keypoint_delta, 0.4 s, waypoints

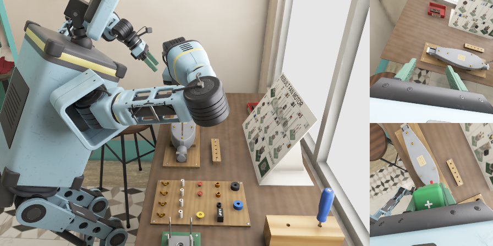R -9 482 1038, 10 95 31, 96 0 -29, 42. L -136 467 1349, 63 77 2, 2 0 -100, 75. Base. Camera 716, 0 49 87, 100 0 0

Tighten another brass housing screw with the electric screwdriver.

R520480538512499497491499499 L500500500 B500500500
